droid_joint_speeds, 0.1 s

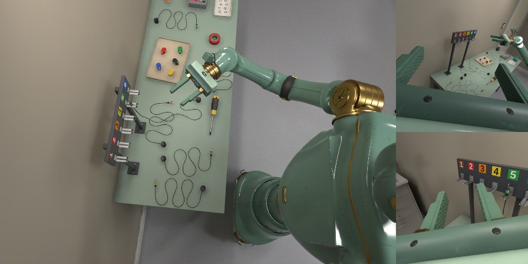R joints 17 29 9 105 -107 66 -73, 532 -266 1243, 69 72 -4, 72 -68 13, 45. L joints 1 43 62 120 -92 106 -60, 305 405 1388, 66 -75 -7, -75 -66 0, 110. Torso joints 489. Base. Camera 434 101 2043, 3 -30 -95, -99 -10 0

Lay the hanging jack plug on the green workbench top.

[-0.01, -0.24, -0.03, -0.17, -0.54, -0.52, 0.48, 0.68, 0.00, 0.00, 0.01, 0.00, 0.00, 0.00, 0.00, 0.00, 0.000, 0.000, 0.000, 0.00]
